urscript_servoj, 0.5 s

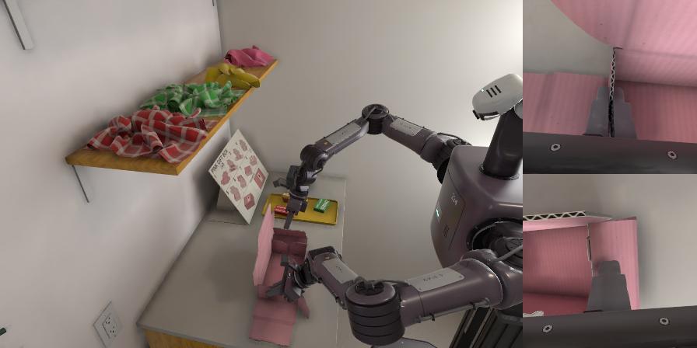R joints 103 42 -115 92 -50 8 144, 589 -152 111, 26 30 -92, 1 -95 -30, 0. L joints 87 30 -117 98 -37 -49 145, 603 97 41, 74 1 -67, 1 -100 0, 2. Torso joints 755. Base. Camera 433 752 911, 22 -82 -53, -97 -23 -5
servoj([1.7947, 0.7342, -2.0033, 1.6004, -0.8761, 0.1436, 2.5123]) # right
rq_move(255) # right
servoj([1.5222, 0.5256, -2.0409, 1.7173, -0.6403, -0.8628, 2.5323]) # left
rq_move(250) # left
set_torso([0.755])
set_base([0.000, 0.000, 0.0000])

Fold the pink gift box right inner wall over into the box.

servoj([1.7919, 0.6470, -1.9867, 1.5862, -0.9216, 0.1022, 2.5680]) # right
servoj([1.5137, 0.5235, -2.0563, 1.7119, -0.6235, -0.8537, 2.5218]) # left
rq_move(255) # left
